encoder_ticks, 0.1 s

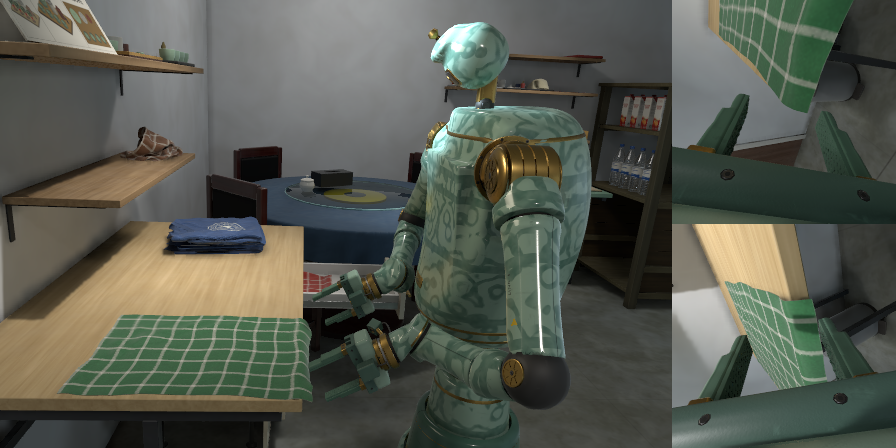R joints 11 41 -74 118 -22 -84 27, 354 -158 840, 88 1 -47, -47 2 -88, 65. L joints 5 40 -66 117 -26 -78 21, 357 166 836, 88 1 -47, -47 0 -88, 65. Torso joints 389. Base. Camera 388 1060 1397, -4 -96 -26, -100 3 5
2175,2515,1209,3386,1796,1094,2356,65,2103,2498,1302,3375,1757,1157,2286,65,389,0,0,2048

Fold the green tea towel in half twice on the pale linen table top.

2163,2488,1189,3290,1675,1122,2436,65,2096,2475,1281,3280,1622,1196,2379,65,389,0,0,2048
